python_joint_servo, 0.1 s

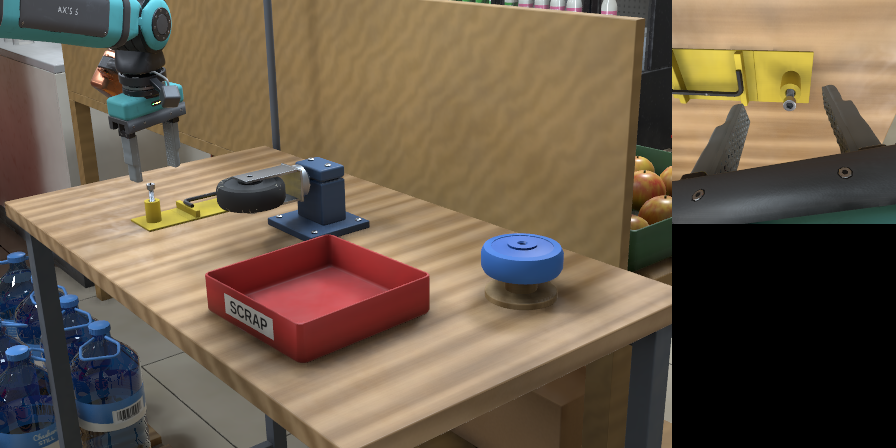R joints -55 -8 110 2 72 -72, 364 440 98, 2 10 -99, -81 -59 -8, 64. Camera 330 -959 481, 21 92 -34, 97 -23 -4
arm.servo_j([-0.952, -0.135, 1.922, 0.043, 1.253, -1.264])
arm.gripper.move(0.064)

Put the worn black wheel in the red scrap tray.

arm.servo_j([-0.884, -0.209, 1.983, 0.068, 1.133, -1.011])
arm.gripper.move(0.095)
